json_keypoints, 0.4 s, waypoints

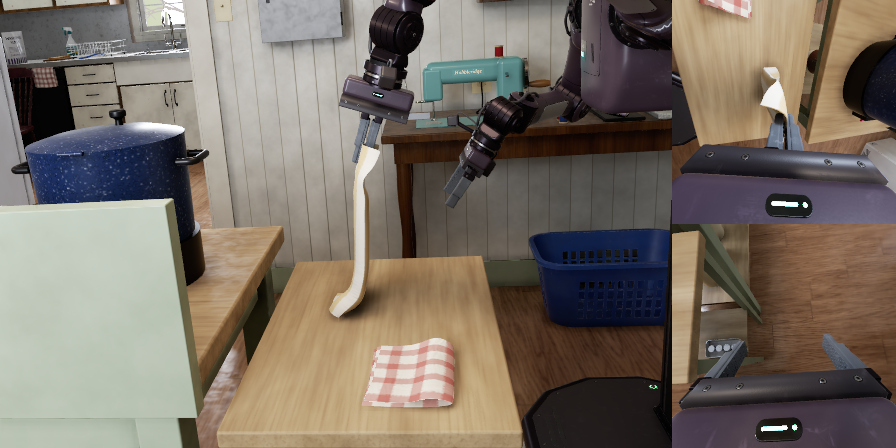R 403 -122 794, 56 0 -83, 0 -100 0, 110. L 559 310 984, 33 0 -94, 94 0 33, 3. Camera 449 1464 1224, 13 -95 -29, -99 -11 -8
{"right": {"points": [335.6, -122.3, 893.7, 403.0, -56.8, 794.7, 403.3, -186.8, 794.3]}, "left": {"points": [519.3, 310.2, 1097.0, 569.4, 309.9, 987.4, 547.7, 309.8, 979.8]}}

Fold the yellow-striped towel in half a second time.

{"right": {"points": [335.5, -121.8, 893.7, 402.8, -56.3, 794.7, 403.1, -186.3, 794.3]}, "left": {"points": [466.1, 308.9, 1054.6, 510.6, 310.0, 942.7, 491.5, 309.9, 936.9]}}
